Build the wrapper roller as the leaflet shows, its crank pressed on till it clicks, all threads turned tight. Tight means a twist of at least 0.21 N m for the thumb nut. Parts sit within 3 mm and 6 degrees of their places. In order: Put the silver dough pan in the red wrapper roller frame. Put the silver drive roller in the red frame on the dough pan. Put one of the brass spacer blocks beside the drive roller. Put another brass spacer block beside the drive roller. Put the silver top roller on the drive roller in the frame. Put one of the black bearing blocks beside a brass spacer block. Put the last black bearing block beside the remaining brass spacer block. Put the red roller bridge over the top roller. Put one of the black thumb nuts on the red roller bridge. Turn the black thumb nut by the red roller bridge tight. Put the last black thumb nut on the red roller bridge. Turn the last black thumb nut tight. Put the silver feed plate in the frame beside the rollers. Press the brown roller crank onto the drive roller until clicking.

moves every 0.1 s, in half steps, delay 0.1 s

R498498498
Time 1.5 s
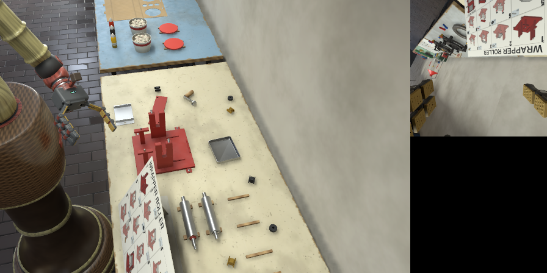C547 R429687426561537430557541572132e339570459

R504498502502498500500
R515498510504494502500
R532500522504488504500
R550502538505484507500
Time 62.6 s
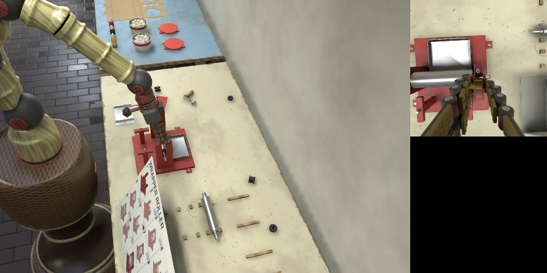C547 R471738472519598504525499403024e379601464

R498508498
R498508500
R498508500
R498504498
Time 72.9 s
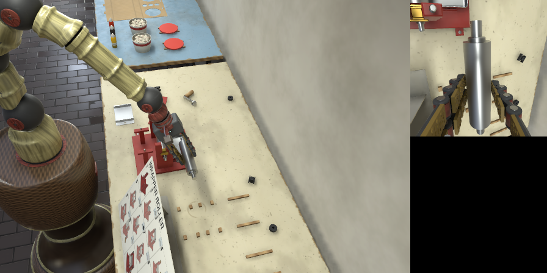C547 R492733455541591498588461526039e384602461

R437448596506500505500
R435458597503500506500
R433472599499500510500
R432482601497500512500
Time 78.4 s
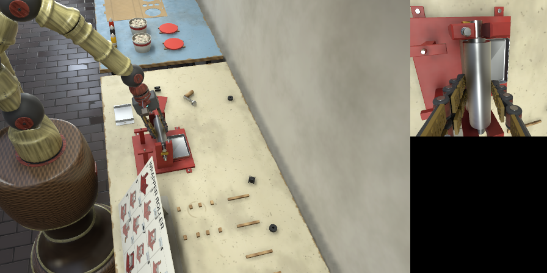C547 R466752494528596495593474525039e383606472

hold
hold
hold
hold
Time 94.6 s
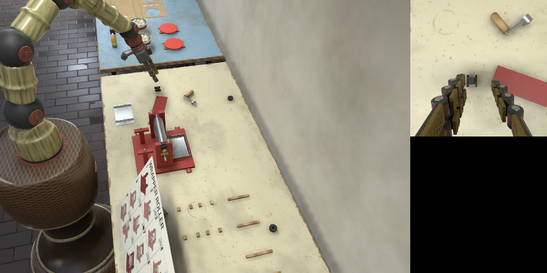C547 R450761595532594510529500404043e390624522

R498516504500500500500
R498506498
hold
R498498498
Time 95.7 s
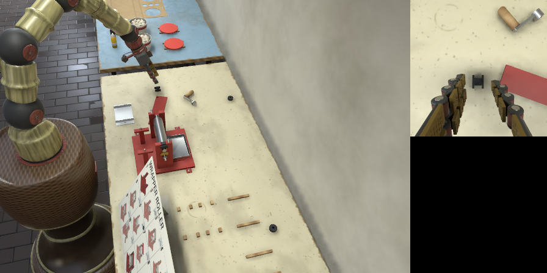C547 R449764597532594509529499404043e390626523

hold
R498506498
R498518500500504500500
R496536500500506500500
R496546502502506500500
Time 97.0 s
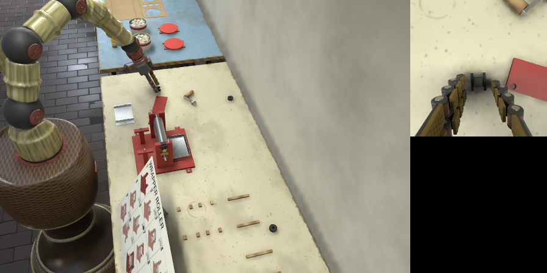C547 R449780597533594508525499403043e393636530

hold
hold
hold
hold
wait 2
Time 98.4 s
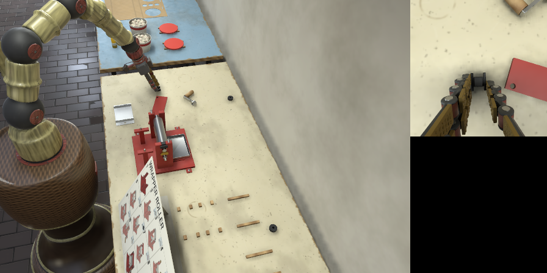C547 R449778597533594508525500403024e393635529

R501446470506500501500
R503430454510498503500
R505420438514498504500
R508416426516498504500
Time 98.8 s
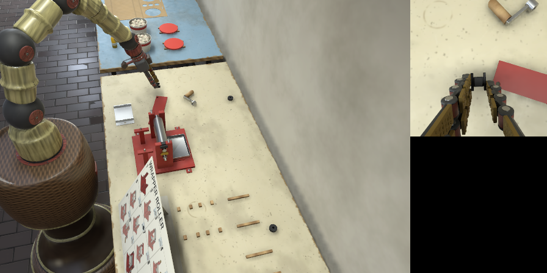C547 R450765588531594516526508404024e390622516

R509418420516496504500
R507420416514496504500
R507424414510498501500
R510432409506500501500
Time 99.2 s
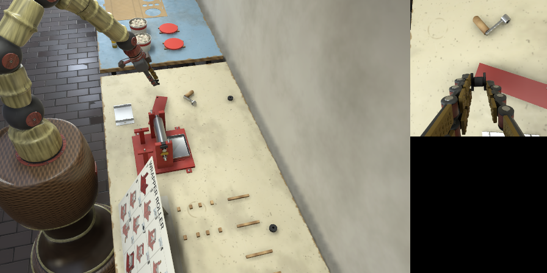C547 R452747570529592527528519406024e385607496

R511438403
R511444399496502500500
R510454394490502497500
R510464390486502496500
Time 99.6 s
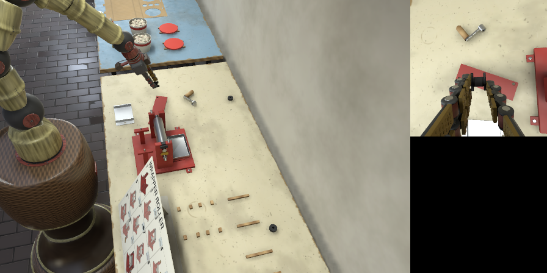C547 R454736549530592527528518406024e376600480

R513474387484502498500
R512486389482504498500
R512498393482504498500
R510504407482504500500
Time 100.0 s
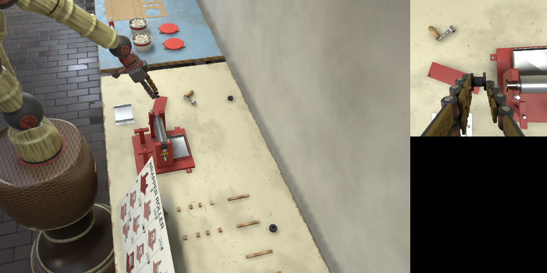C547 R457733525532593516527508404024e370597471

R508510428486504500500
R505512452490502499500
R501510474
R499506488496500500500
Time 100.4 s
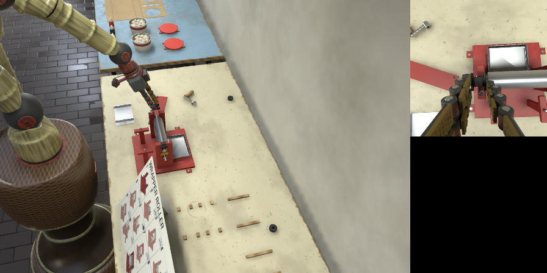C547 R458735514532594509525501403024e370597470

hold
hold
hold
hold
R498500500
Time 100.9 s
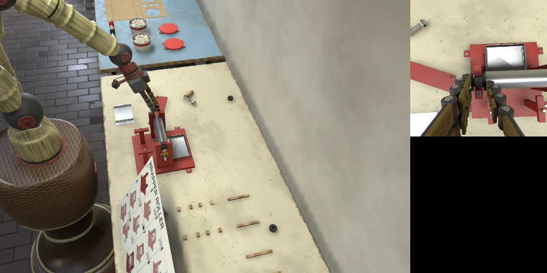C547 R458736514532594508525500403024e371598470

R500504500
R500506498502502498500
R498506498
R498508498
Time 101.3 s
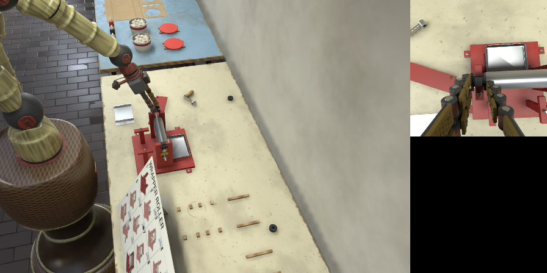C547 R458738514533594509524500403024e372598471

R498508498
R498508498
R498508498
R498508498
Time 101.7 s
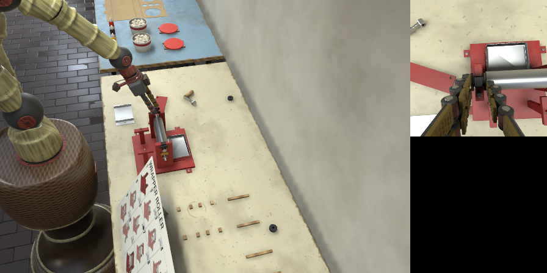C547 R458740514533594509524500403024e373599472

R498508498
R498508498
R498508498
R498508498
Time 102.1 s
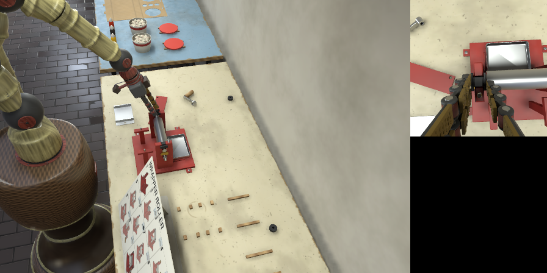C547 R458743514533594509524500403024e375600473

R498508498
R500506498
R500506498
R498504498
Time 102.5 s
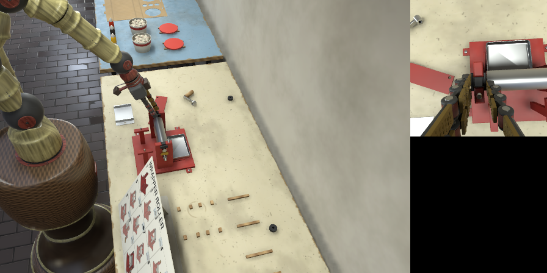C547 R458745514533594509524500403024e376601474

hold
hold
R498498498500500500512
hold
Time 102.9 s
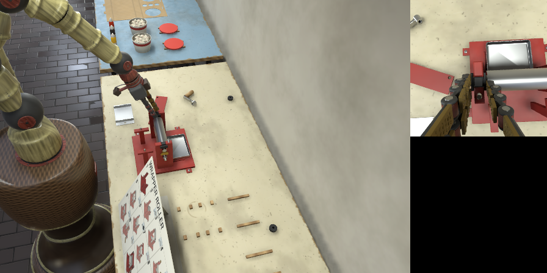C547 R458745514533594509524500403024e376601474

hold
hold
hold
hold
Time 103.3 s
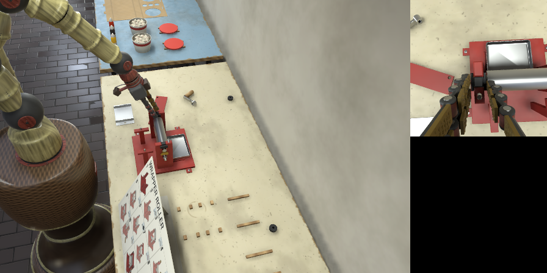C547 R458745514533594508525500403033e376601474

hold
hold
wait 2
R498484498
R498468498500498500500
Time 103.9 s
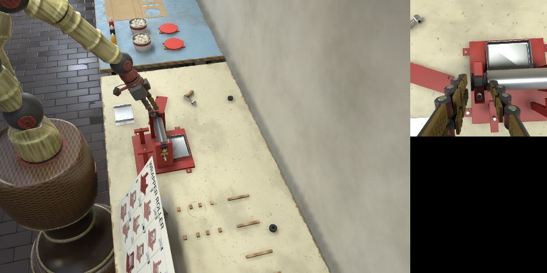C547 R458745514533594508524500403036e375600473

R500450504498494502500
R499440512496490502500
R499448530494478503500
R499464548491464505540
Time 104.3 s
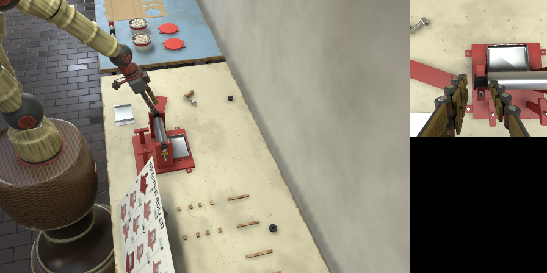C547 R458735517532594508531498405036e371597471

R499494566487450505500
R497520578485442506500
R497538582485438508500
R497550584485436508500
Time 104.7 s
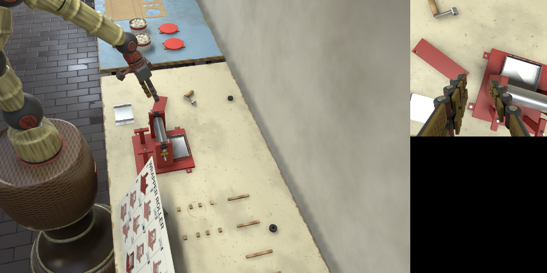C547 R458735532524597509564491424044e381599481

R495564580485436510500
R493574578484438514500
R494580572486442517500
R495582564488448517500
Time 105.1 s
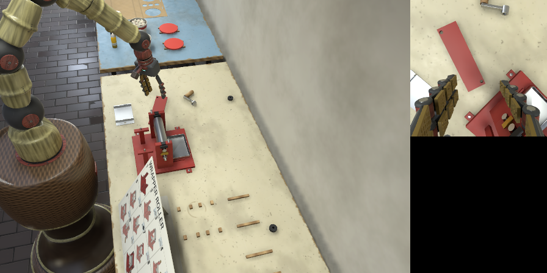C547 R457750550510599504593492463077e396609499

R495572546493460513500
R497558530495474510500
R496536514499486506500
R498520504
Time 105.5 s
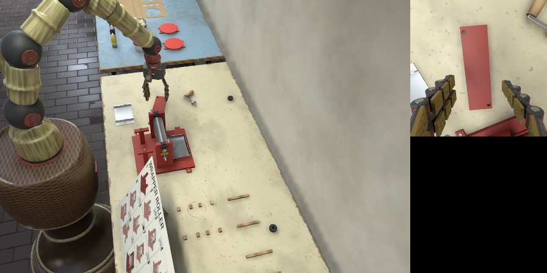C547 R456766560500600499599500490076e406620510

hold
hold
R500498498500500500500
R500498498
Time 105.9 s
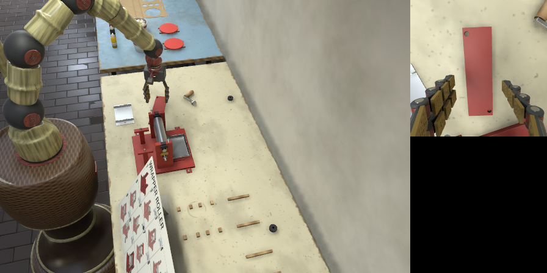C547 R456767560500600500600500491076e406620511

hold
R498498498
R498506498
R498516498
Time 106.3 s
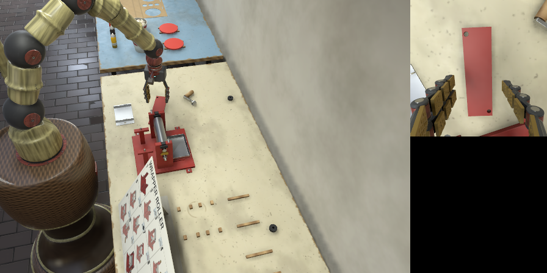C547 R456768561499600499600501491076e407621511

R498534498
R498548498
R498548498
R500540498
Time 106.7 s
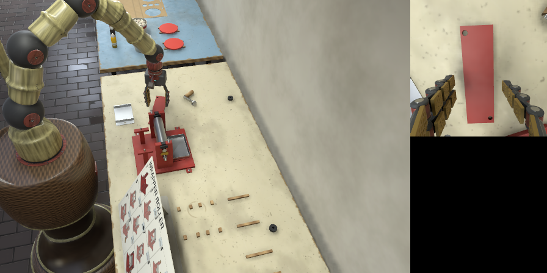C547 R456777561499600499600501491076e410627515

R498526498
R496514496
hold
hold
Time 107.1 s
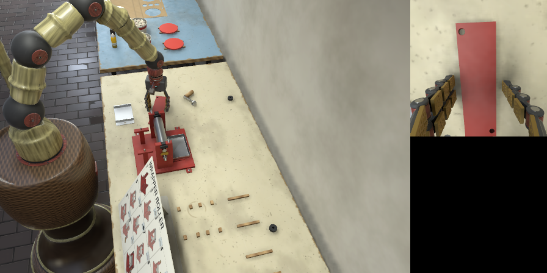C547 R456783560499600499600501491076e412629516

hold
R500496498500500498472
hold
hold
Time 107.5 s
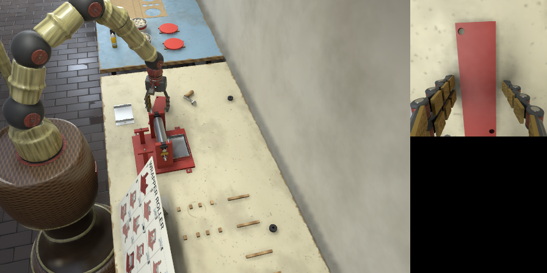C547 R457783560500600499600500491076e412629516

hold
hold
hold
hold
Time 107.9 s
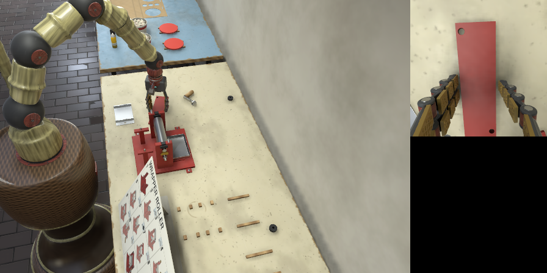C547 R457782560500600499600500491058e411629516

hold
hold
hold
R498490498
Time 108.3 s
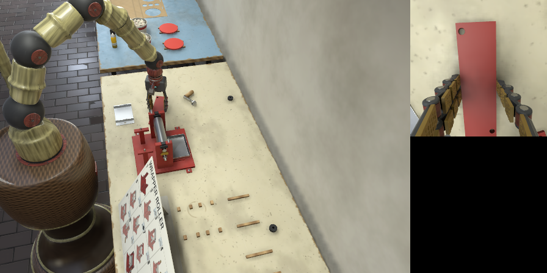C547 R457782560500600499600500491057e411629516

R498478498
R498456498
R501434494502500500500
R502412486502498498500
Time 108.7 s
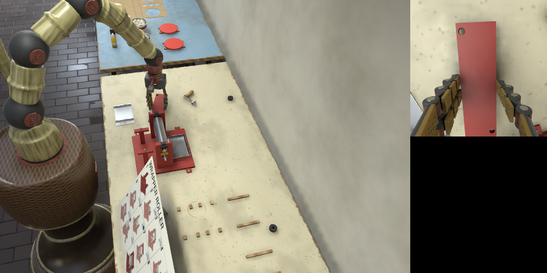C547 R457775560500600500600500491057e408624513

R502398478505498494500
R504390468507496491500
R505390458507494489500
R507392453507494487500
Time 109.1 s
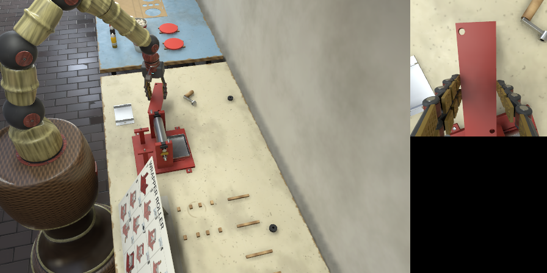C547 R458752554507600505600494494057e397610499

R509394451507492487500
R510394449508492485500
R510396447508492485500
R509408439506492487500
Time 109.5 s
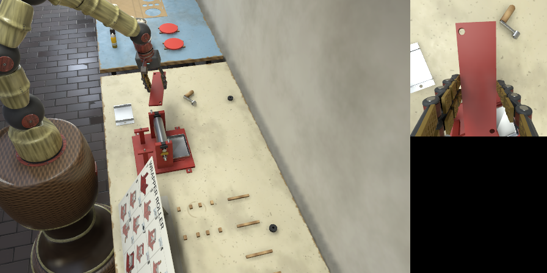C547 R460730543517598513598483499057e382599482

R510426429501490488500
R513450417497490492500
R515474403492488497500
R516498395488486503500
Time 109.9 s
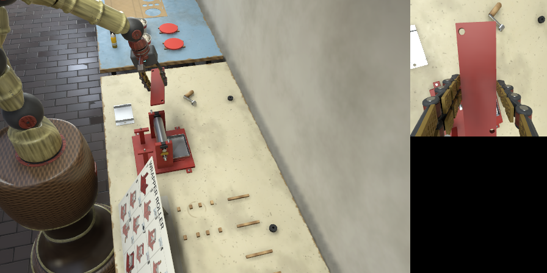C547 R462719525522597514597477507057e372595471

R516518393485486508500
R514534395484486516500
R513544403483486522500
R511546417486490521500
